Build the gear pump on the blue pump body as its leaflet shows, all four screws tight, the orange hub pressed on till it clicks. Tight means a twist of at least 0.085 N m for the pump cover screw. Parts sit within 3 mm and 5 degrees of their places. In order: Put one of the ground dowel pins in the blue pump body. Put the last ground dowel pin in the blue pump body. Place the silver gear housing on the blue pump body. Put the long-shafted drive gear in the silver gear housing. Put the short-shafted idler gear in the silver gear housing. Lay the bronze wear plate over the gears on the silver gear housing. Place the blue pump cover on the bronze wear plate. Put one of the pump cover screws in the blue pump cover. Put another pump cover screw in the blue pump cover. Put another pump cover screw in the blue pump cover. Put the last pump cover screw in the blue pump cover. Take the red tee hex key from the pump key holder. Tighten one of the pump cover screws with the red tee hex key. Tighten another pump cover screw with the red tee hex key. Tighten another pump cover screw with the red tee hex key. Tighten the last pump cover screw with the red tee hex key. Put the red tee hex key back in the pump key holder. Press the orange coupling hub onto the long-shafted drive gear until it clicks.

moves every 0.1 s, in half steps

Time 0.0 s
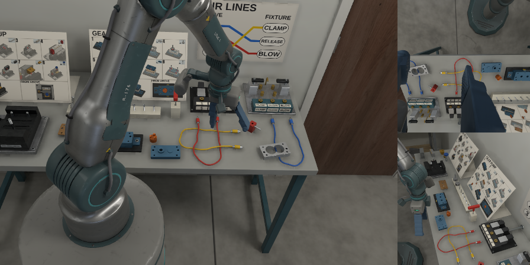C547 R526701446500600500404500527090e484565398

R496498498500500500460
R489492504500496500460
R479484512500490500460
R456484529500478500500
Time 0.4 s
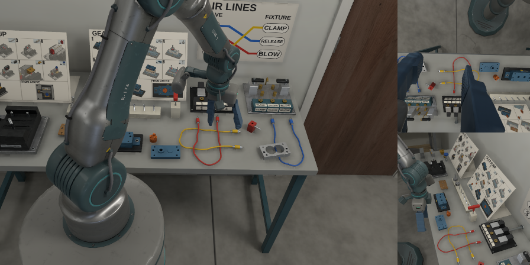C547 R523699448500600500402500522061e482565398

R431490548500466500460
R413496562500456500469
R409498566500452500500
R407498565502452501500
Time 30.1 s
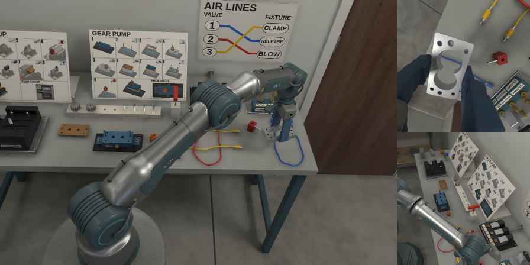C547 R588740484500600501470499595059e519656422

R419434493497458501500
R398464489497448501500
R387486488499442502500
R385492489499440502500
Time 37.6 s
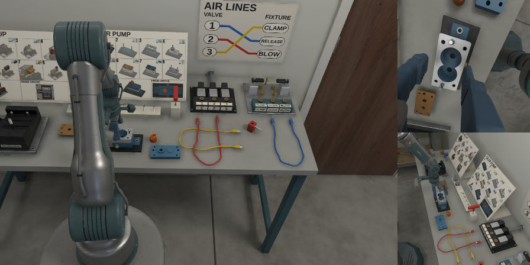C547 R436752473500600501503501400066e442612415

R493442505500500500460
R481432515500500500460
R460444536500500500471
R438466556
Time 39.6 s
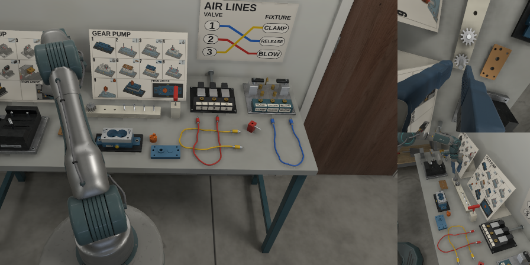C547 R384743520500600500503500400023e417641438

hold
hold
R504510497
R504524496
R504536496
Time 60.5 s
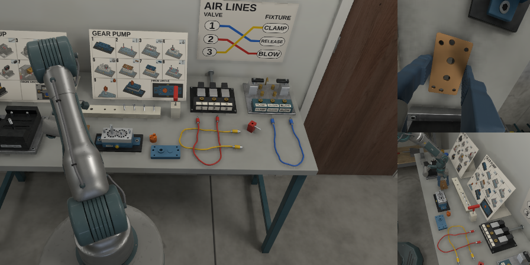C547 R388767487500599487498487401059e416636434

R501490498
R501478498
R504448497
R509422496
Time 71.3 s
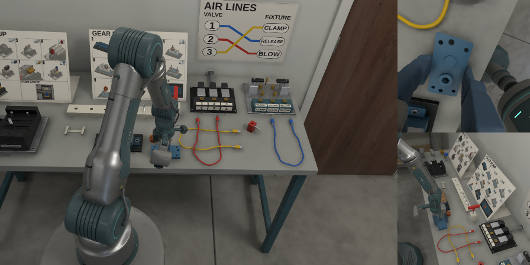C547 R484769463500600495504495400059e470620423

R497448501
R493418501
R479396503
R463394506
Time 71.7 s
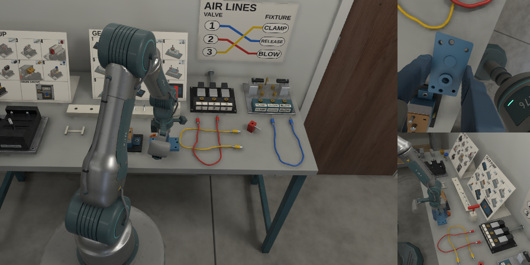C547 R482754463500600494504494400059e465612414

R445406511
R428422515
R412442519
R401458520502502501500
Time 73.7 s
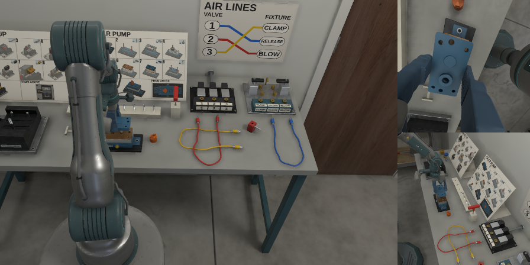C547 R435741473500600494503494400059e443609411

R501504498
R501506498503500499500
R501510498
R501506498
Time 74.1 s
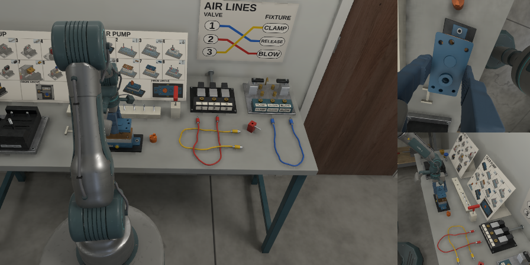C547 R435744473501600495502495400059e443610412

R499504497502500501500
R499504497
R501504498
R501504498
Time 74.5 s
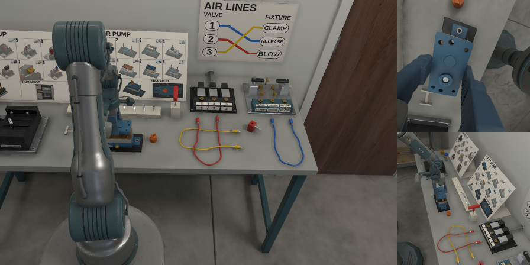C547 R435746473501600495502495400059e443611414

R501504498
R501504498
R499504497
R499504497
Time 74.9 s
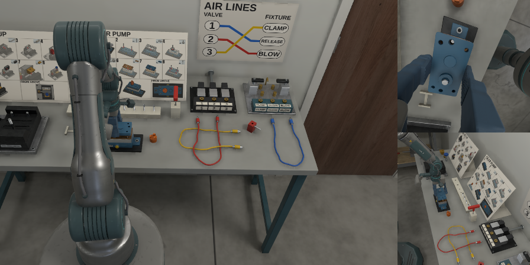C547 R435749473501600495502495400059e442612415

R501504498
R501506498
R501506498
R499504497
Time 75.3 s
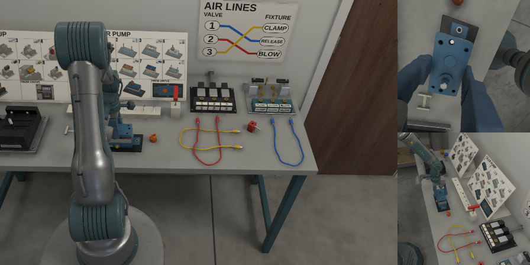C547 R436751473501600495502495400059e442613417

R499502497
hold
hold
hold
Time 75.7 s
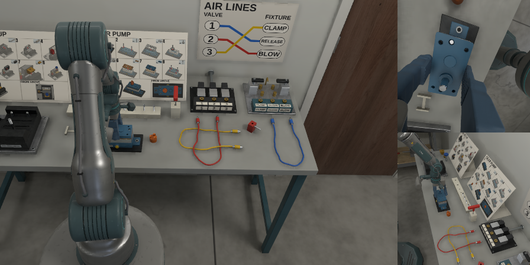C547 R436752473501600495502495400059e442613417

R499498497500500500514
R499498497500500500507
hold
hold
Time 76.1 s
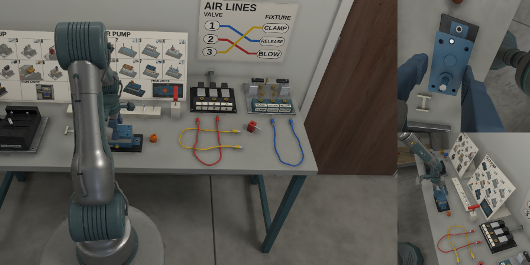C547 R435752473501600495502495400066e442614418

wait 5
R502498496
R504498496
hold
hold
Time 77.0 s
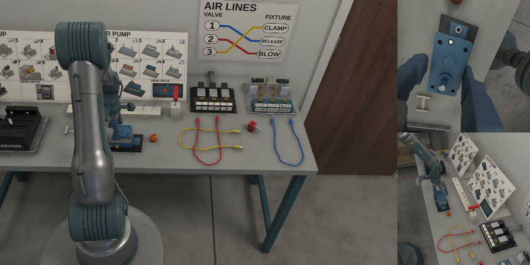C547 R436752473501600495502495400066e442613417

hold
R502492496
R502488496
R502482496
R502476496
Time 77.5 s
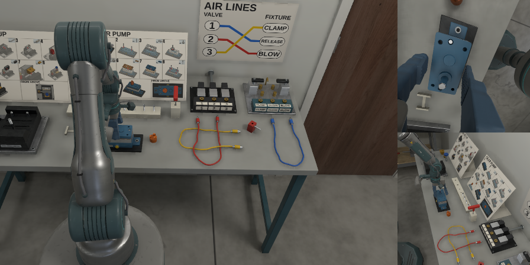C547 R436751473501600495502495400066e442613416

R501466498
R501458503500500500460
R500454522502500501460
R500456549502500501460
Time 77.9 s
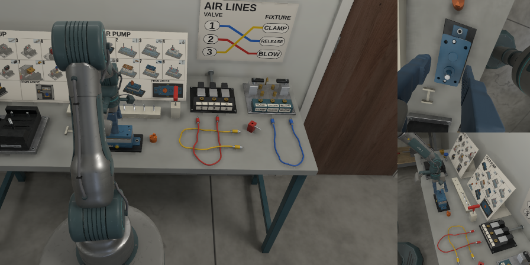C547 R436743475501600496502495400052e443610412

R499472578502500501467
R497490599
R497498608504500500500
R497500608
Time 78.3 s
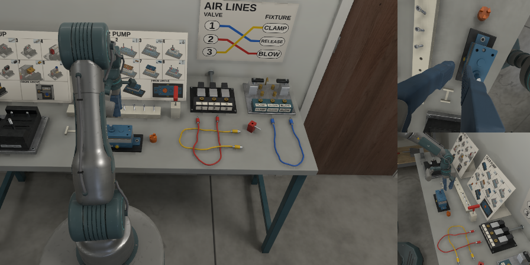C547 R435739495500600496502496400019e443617422

R498500606506500501500
R500506603
R499530587504500500500
R498552566504500500500
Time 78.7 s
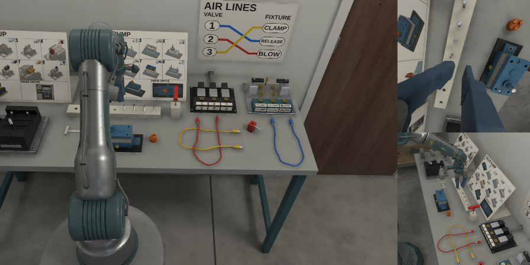C547 R435742516500600498502498400019e442629435

R499556538
R502542514
R502522501
hold
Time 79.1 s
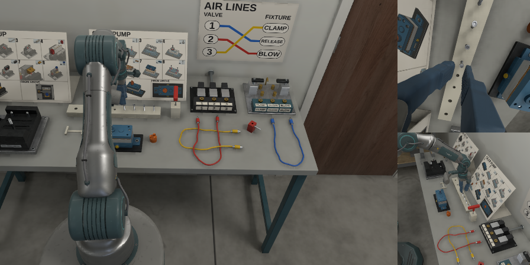C547 R435752522500600499502499400019e442637441

hold
hold
R500508496
R501518494
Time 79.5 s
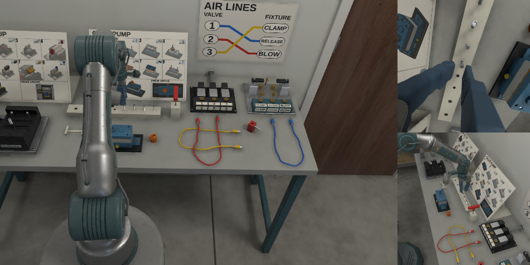C547 R435753522500600500502500400019e442637441

R502528496
R502528501
R502524501
R500514500
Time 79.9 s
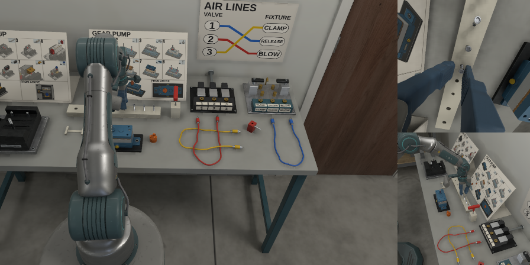C547 R435759522500600499502499400019e442640444

R500504500
hold
hold
R502498496502498501481
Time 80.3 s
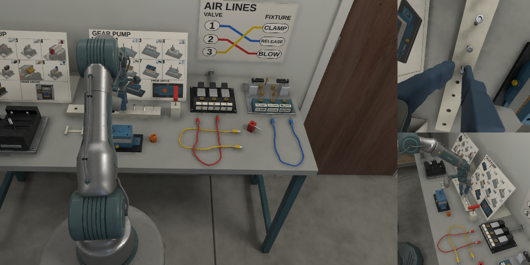C547 R435760522500600500502500400019e441641444

hold
hold
hold
hold
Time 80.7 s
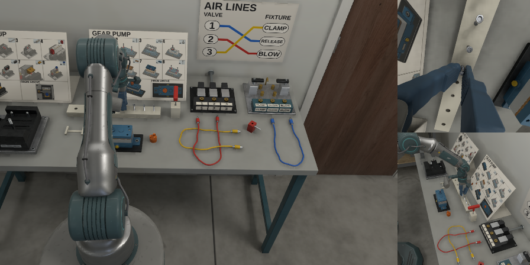C547 R435760522500600500503500400008e442640444

hold
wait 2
R501488498
R501480498
R501470498
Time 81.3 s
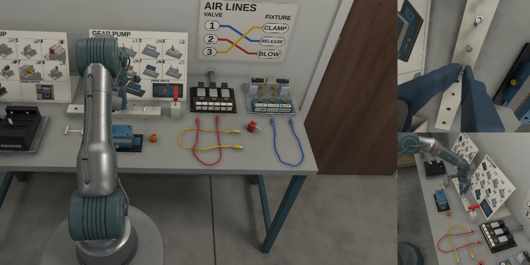C547 R435759522500600500503500400008e442640443

R501466498
R502460496
R502454496
R501436489
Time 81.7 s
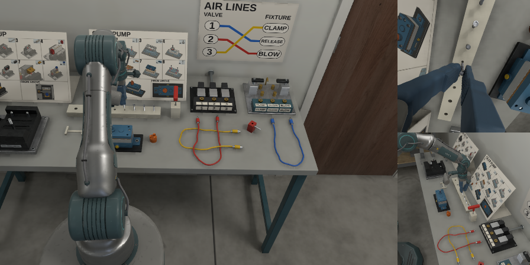C547 R435752522500600500503500400008e442636440

R496424476
R488428447
R483446418
R479468400
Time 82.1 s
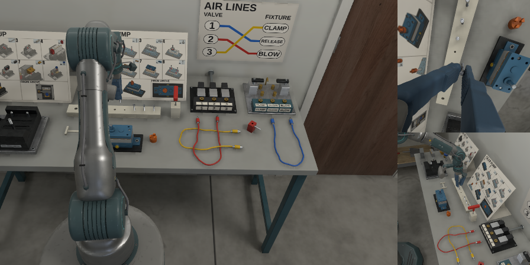C547 R432737512500600501503501400008e441623430

R478486393498502499500
R479496391
R479498391
R478500393
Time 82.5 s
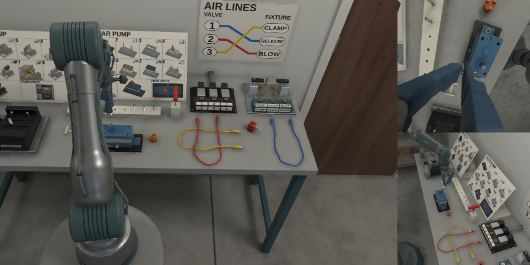C547 R427735490500600501502501400008e440612415

R479502400
R486512430
R494522463
R500520487
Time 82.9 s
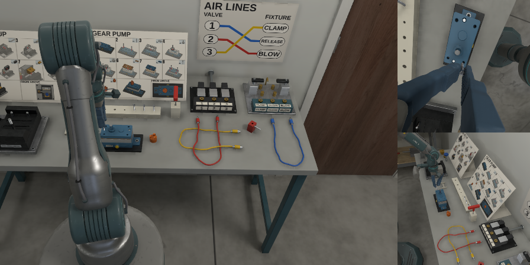C547 R424738475500600501502501400008e438608408

hold
hold
R500496496
hold
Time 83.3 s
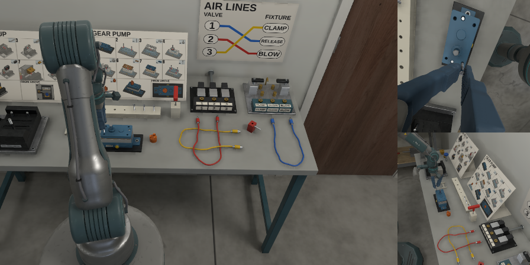C547 R424740474500600500502500400008e438608408

hold
R501498498499500502500
R501498498498500504500
R501496498499500506500
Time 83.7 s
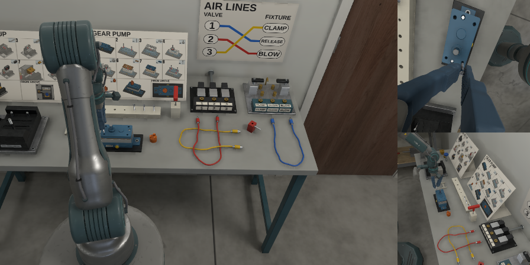C547 R423740474499600500502500400008e438608408

R499496497498500508500
hold
R499498497497500505500
hold
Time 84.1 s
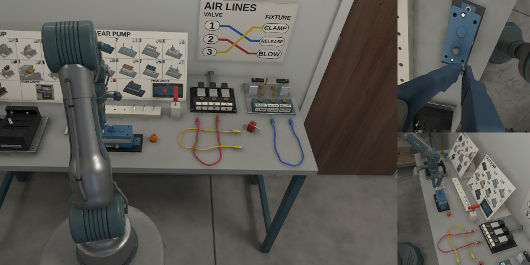C547 R423740474495600498502498400008e439608409

hold
hold
R504500497502500496500
R504506497502500492500
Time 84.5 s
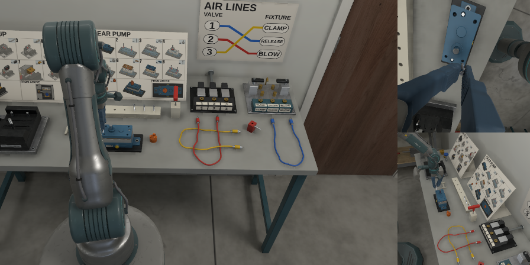C547 R423740474495600498502498400008e439608409

R503508499503500490500
R503508499
R502508496
R502508496
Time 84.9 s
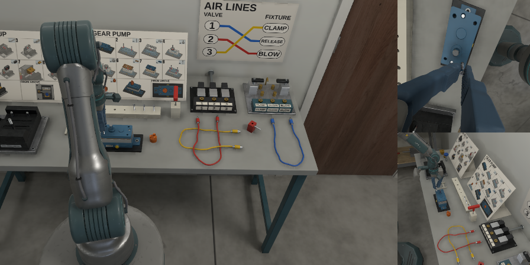C547 R423742474499600499502499400008e438609410

R501508498
R501508498
R502510496
R502510496
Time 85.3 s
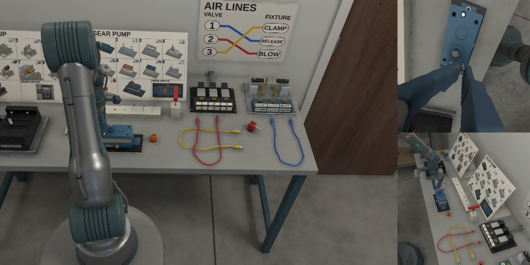C547 R423745474499600499502499400008e438610412

R502508496
R501508498
R501508498
R501508498
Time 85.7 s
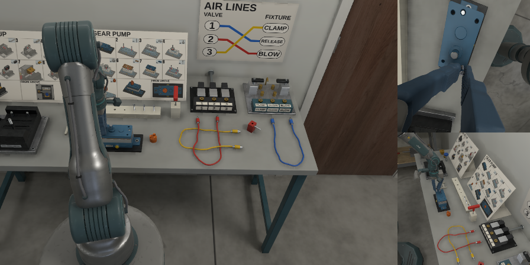C547 R423747474499600499502499400008e437611413

R502508496
R502508496
R501506498
hold
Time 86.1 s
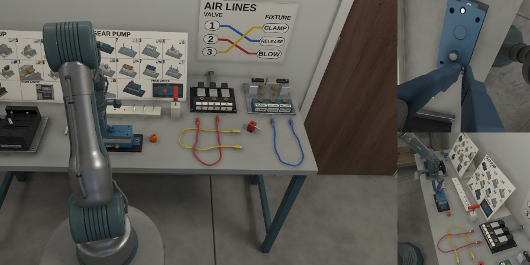C547 R423749474499600499502499400008e437612415

hold
hold
R502498496500500500515
R502498496500500500508
hold
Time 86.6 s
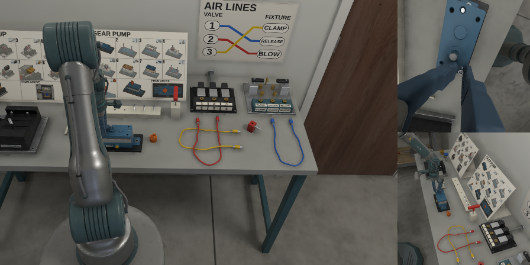C547 R423749474499600499502499400023e437612415

hold
hold
hold
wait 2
R501486498
